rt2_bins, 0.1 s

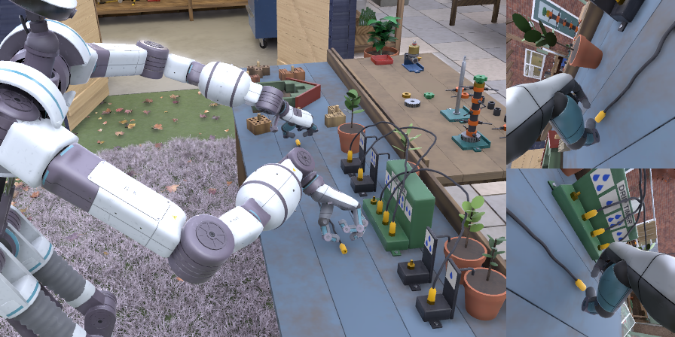R 826 -96 36, 2 -53 -85, 100 -1 4, 14, tips 24 34 133, 26 82 135, 9 55 92. L 824 598 37, 3 53 -85, -100 0 -4, 14, tips 24 -34 133, 26 -82 135, 9 -54 93. Base. Camera 468 -1301 954, 8 87 -48, 99 -11 -4

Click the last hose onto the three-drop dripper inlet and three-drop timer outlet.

0 128 128 122 128 128 128 224 128 128 128 128 128 128 128 128 128 128 128 122 128 128 126 225 128 128 128 128 128 128 128 128 128 128 128 128
